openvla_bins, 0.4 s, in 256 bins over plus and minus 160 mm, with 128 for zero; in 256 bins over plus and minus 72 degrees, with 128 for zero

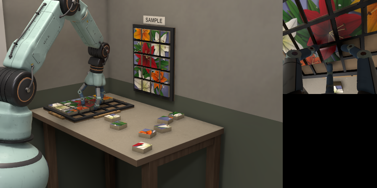R -221 43 1833, -14 95 26, 99 16 -5, 69, tips 0 -42 147, 36 21 147, -37 21 146. Base. Camera 542, -1 -97 -26

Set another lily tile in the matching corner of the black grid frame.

161 104 100 127 113 124 128 128 128 128 130 129 128 127 128 128 128 128 128
